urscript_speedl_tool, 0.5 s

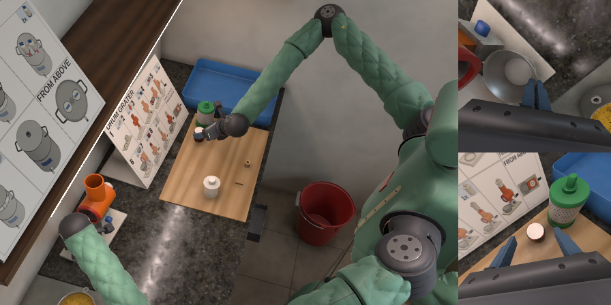R 41 1311 1229, -51 71 49, 69 0 73, 76. L -307 1325 697, -5 98 20, 18 20 -96, 4. Camera 1389, 8 76 65, 99 -10 0

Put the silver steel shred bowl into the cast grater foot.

speedl(in_tool([0.000, 0.000, 0.000, 0.00, 0.00, 0.00]), a=5) # right
rq_move(79) # right
speedl(in_tool([0.002, 0.006, 0.015, -0.01, -0.01, 0.00]), a=5) # left
rq_move(255) # left
